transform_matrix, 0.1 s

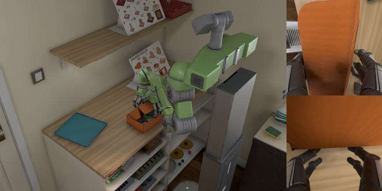R 574 -72 44, 1 14 -99, 4 99 14, 70, tips 19 -43 147, 18 43 146, -18 43 146, -18 -42 146. L 439 0 132, 26 -2 -97, 96 -5 26, 122, tips 18 69 147, 18 -68 147, -18 -71 146, -18 69 147. Base. Camera -556 1209 1357, 53 -61 -58, -76 -65 0
right matrix: -0.999 0.043 0.009 0.574 0.043 0.989 0.138 -0.072 -0.003 0.138 -0.990 0.044; gripper: 0.070; thumb: 0.019 -0.043 0.147; index: 0.018 0.043 0.146; middle: -0.018 0.043 0.146; ring: -0.018 -0.042 0.146
left matrix: 0.055 0.964 0.261 0.439 0.998 -0.053 -0.016 0.000 -0.001 0.262 -0.965 0.132; gripper: 0.122; thumb: 0.018 0.069 0.147; index: 0.018 -0.068 0.147; middle: -0.018 -0.071 0.146; ring: -0.018 0.069 0.147
base: 0.000 0.000 0.000

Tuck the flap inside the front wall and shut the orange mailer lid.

right matrix: -0.999 0.043 0.009 0.575 0.044 0.989 0.138 -0.072 -0.003 0.138 -0.990 0.044
left matrix: 0.055 0.963 0.265 0.431 0.998 -0.053 -0.015 0.000 0.000 0.266 -0.964 0.136; gripper: 0.123; thumb: 0.018 0.070 0.147; index: 0.018 -0.069 0.147; middle: -0.018 -0.069 0.146
